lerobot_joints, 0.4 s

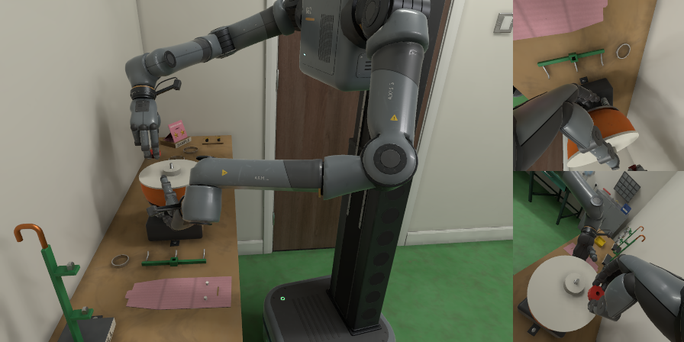R joints 55 44 -61 94 89 -56 -33, 568 -22 234, 0 0 -100, 11 99 0, 25, tips 17 25 123, 25 66 125, 6 66 124, -13 42 57. L joints 10 34 -26 92 88 -53 114, 545 87 142, 31 -95 10, 2 11 99, 96, tips 17 13 122, 29 -106 123, 6 -107 125, -18 -107 121. Torso joints 802. Base. Camera 505 837 579, -22 -87 -44, -97 25 0
{"right_j1.pos": 55.4, "right_j2.pos": 44.3, "right_j3.pos": -60.7, "right_j4.pos": 94.5, "right_j5.pos": 88.7, "right_j6.pos": -55.8, "right_j7.pos": -33.0, "right_grip.pos": 26, "right_thumb_x.pos": 16.7, "right_thumb_y.pos": 25.2, "right_thumb_z.pos": 123.3, "right_index_x.pos": 25.3, "right_index_y.pos": 66.3, "right_index_z.pos": 125.0, "right_middle_x.pos": 5.6, "right_middle_y.pos": 66.4, "right_middle_z.pos": 124.1, "right_ring_x.pos": -13.5, "right_ring_y.pos": 42.2, "right_ring_z.pos": 56.9, "left_j1.pos": 9.6, "left_j2.pos": 34.4, "left_j3.pos": -26.4, "left_j4.pos": 92.4, "left_j5.pos": 88.2, "left_j6.pos": -52.7, "left_j7.pos": 114.2, "left_grip.pos": 100, "left_thumb_x.pos": 16.9, "left_thumb_y.pos": 12.7, "left_thumb_z.pos": 122.0, "left_index_x.pos": 29.1, "left_index_y.pos": -106.0, "left_index_z.pos": 123.5, "left_middle_x.pos": 5.6, "left_middle_y.pos": -106.9, "left_middle_z.pos": 124.6, "left_ring_x.pos": -18.0, "left_ring_y.pos": -107.0, "left_ring_z.pos": 121.0, "t1.pos": 802.2, "forward.pos": 0.0, "left.pos": 0.0, "turn_left.pos": 0.0}

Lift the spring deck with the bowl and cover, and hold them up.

{"right_j1.pos": 52.1, "right_j2.pos": 47.0, "right_j3.pos": -64.6, "right_j4.pos": 100.6, "right_j5.pos": 67.7, "right_j6.pos": -47.3, "right_j7.pos": -0.5, "right_grip.pos": 10, "right_thumb_x.pos": 19.1, "right_thumb_y.pos": 47.7, "right_thumb_z.pos": 116.4, "right_index_x.pos": 24.3, "right_index_y.pos": 52.3, "right_index_z.pos": 120.9, "right_middle_x.pos": 5.6, "right_middle_y.pos": 56.5, "right_middle_z.pos": 120.8, "right_ring_x.pos": -13.3, "right_ring_y.pos": 41.5, "right_ring_z.pos": 57.6, "left_j1.pos": 11.0, "left_j2.pos": 33.0, "left_j3.pos": -27.8, "left_j4.pos": 92.0, "left_j5.pos": 86.4, "left_j6.pos": -51.7, "left_j7.pos": 116.2, "left_grip.pos": 100, "left_thumb_x.pos": 16.8, "left_thumb_y.pos": 12.6, "left_thumb_z.pos": 122.0, "left_index_x.pos": 29.1, "left_index_y.pos": -105.9, "left_index_z.pos": 123.5, "left_middle_x.pos": 5.6, "left_middle_y.pos": -106.9, "left_middle_z.pos": 124.6, "left_ring_x.pos": -18.0, "left_ring_y.pos": -107.0, "left_ring_z.pos": 121.0, "t1.pos": 801.5, "forward.pos": 0.0, "left.pos": 0.0, "turn_left.pos": 0.0}
